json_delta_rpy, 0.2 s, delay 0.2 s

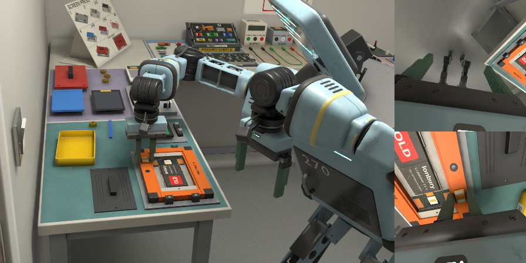R 452 -390 36, -1 0 -100, 93 -37 -1, 27. L 431 34 192, 0 0 -100, 0 -100 0, 110. Base. Camera 1082 621 713, -56 -70 -44, -80 59 8

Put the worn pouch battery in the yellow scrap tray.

{"right": {"position": {"x": -7.0, "y": 18.5, "z": 7.0}}}
